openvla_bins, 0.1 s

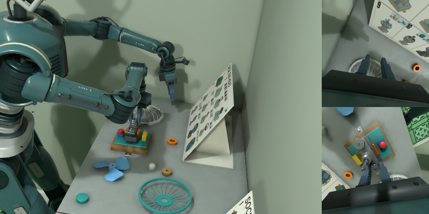R -103 49 1594, -8 89 46, -90 -26 36, 23. L 47 -58 1781, 13 86 49, 16 47 -87, 32. Base. Camera 882, 8 -88 -46

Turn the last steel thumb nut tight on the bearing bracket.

128 127 128 126 153 141 87 128 128 128 128 128 128 75 128 128 128
